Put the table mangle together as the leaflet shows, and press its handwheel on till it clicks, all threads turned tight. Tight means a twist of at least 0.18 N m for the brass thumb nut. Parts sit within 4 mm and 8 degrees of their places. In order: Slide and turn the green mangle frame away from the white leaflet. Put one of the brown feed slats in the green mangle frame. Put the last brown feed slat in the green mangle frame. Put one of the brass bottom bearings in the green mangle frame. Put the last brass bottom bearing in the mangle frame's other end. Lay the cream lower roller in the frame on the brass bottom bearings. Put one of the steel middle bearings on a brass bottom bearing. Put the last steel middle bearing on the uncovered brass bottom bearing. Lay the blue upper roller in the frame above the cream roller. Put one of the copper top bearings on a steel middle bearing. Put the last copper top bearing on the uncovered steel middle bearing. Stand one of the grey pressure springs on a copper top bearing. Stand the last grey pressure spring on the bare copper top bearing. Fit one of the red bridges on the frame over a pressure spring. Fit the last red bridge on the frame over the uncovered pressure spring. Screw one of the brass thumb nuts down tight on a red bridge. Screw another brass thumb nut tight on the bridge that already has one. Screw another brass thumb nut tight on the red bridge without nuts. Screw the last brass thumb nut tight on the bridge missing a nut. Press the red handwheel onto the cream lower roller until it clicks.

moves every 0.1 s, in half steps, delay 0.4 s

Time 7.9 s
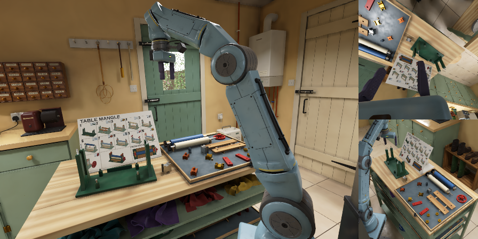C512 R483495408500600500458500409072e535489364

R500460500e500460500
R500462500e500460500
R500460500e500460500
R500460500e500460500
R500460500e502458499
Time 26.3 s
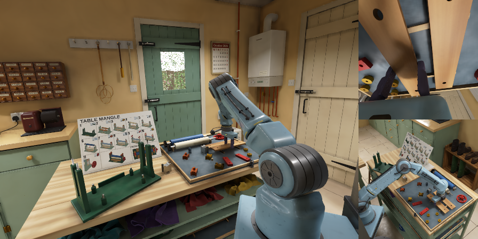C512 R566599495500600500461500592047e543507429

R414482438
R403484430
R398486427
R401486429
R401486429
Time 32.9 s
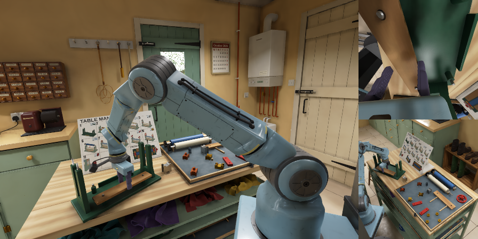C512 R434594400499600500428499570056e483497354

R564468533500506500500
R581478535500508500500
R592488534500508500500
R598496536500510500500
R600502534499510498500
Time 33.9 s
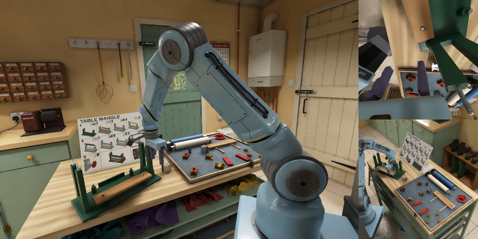C512 R471580416499600500438499578056e503478361

R571510575500510500500
R565508582500512500500
R560508586499512498500
R552508588500510500500
R551508592502508499500
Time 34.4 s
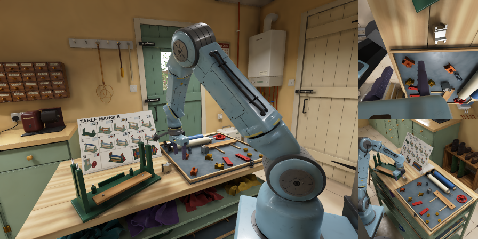C512 R493582433499600500446499584056e509478374

R549508593502508499500
R546508591500508500500
R550508590500508500500
R554508589500508500500
R560508586500506500500
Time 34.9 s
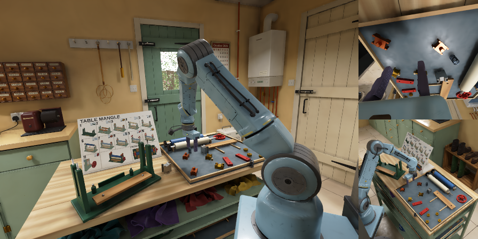C512 R508585458500600500454500589056e512486392

R564508580502506499500
R572508576
R575510574500502500500
R576510571
R576510569
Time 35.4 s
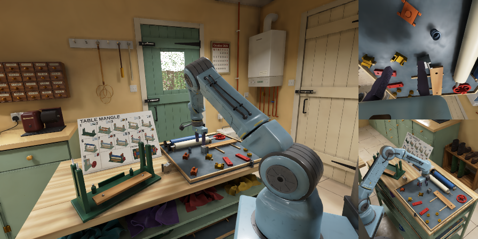C512 R524587482500600500460500592056e519497411

R576508569
R578510569
R570514562
R557516553
R541514539
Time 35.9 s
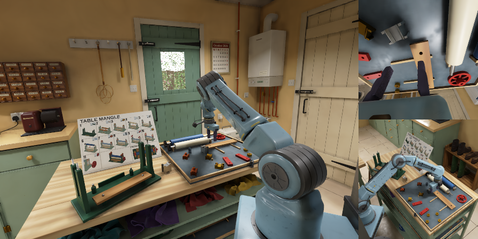C512 R547589504500600500461500592056e533509427

R524510521
R511504510
R503502503
hold
hold
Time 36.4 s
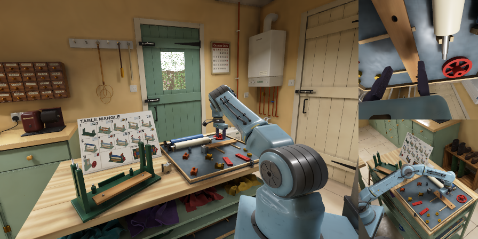C512 R559593514500600500461500592056e545522436

hold
R500510500
R499522498
R499540498
R499550498
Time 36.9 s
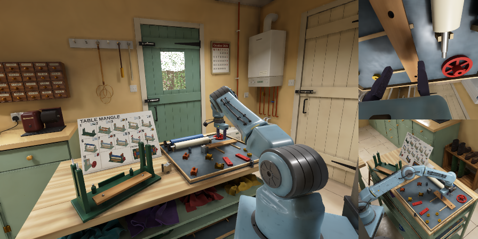C512 R559593514500600500461500592056e546522436

R500544500
R500528500
R501514498
R501506496
R501500498
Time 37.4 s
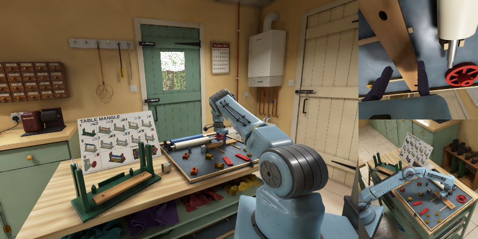C512 R559603514500600500461500592056e545527438

hold
R500500500500500500460
R499500498500500500460
R500500500500500500460
R500500500500500500460
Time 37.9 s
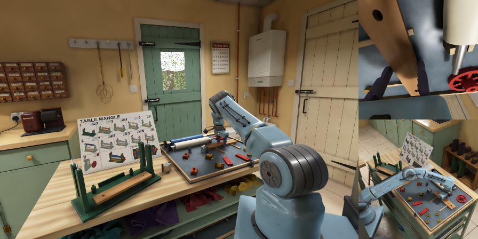C512 R559604514500600500461500592056e545527438

R500500500500500500490
R500500500500500500490
R500500500500500500490
hold
hold
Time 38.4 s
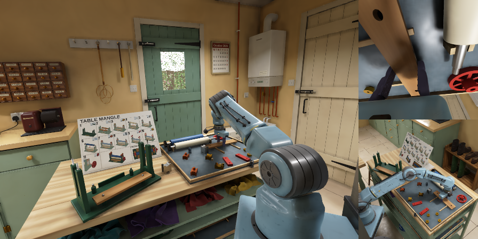C512 R559605514500600500461500592047e545527438

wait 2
R500486500
R500472500
R500450500
R498434499
R490428492
R480436487
R465450478
R455462470
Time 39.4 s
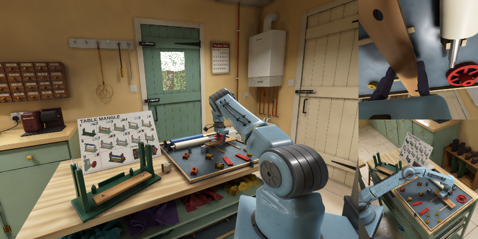C512 R559597514500600500461500592047e545522436

R438468458
R422472448
R413476442500500500500
R410478441
R412478440
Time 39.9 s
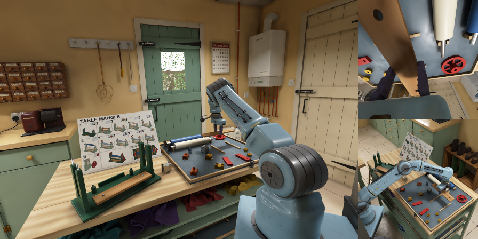C512 R550582508500600500461500592047e537509428

R413478442
R412478440
R412478440
R413478442
R410478441
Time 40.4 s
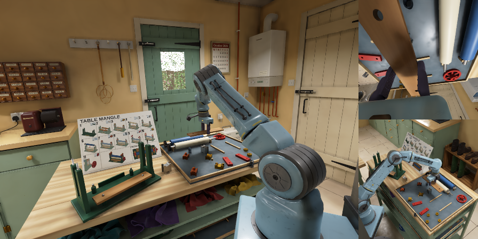C512 R527576492500600500461499592047e522497413

R411480445500498500500
R410478447500496500500
R405480454500494500500
R399480462500494500500
R397480471500492500500
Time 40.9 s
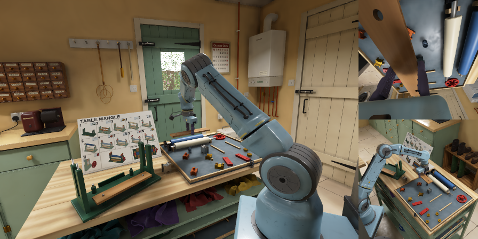C512 R500569474500600501461499592047e511490398

R396480475498490501500
R397480479498490501500
R396482480500490500500
R399482477501490502500
R397480471501490502500
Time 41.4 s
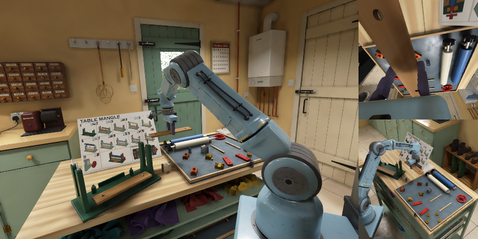C512 R472564464500600500455500589047e502493390

R400478464500488500500
R405480454500488500500
R413482444500488500500
R418482432501488502500
R427488426500490500500
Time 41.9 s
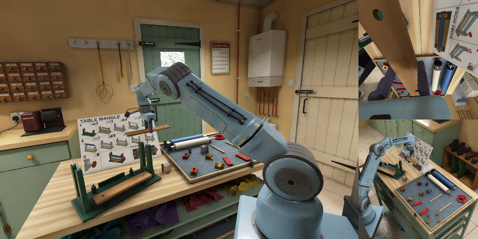C512 R447559457500600500447500585047e492503390

R436494422500490500500
R445508425500490500500
R456520433500492500500
R467530445498494501500
R475538453498494501500
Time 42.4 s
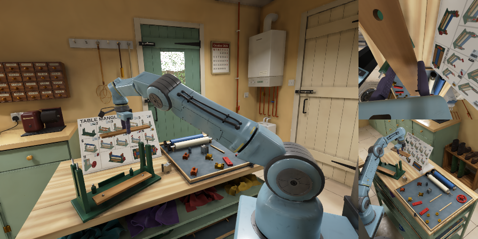C512 R425554440500600500439500579047e484510384

R487550460500494500500
R495564464500494500500e486498456
R502582468500494500500e486502460
R507594478500494500500
R507592488500494500500
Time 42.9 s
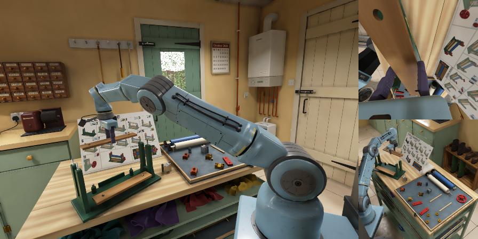C512 R415564423500600500433500574047e480509374

R505582495500496500500
R503560497500498500500
R502538499
R500516500
hold
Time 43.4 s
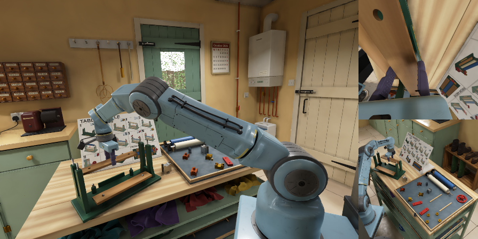C512 R416588417500600500429500570047e476513367

hold
hold
hold
R500500500
R500504500
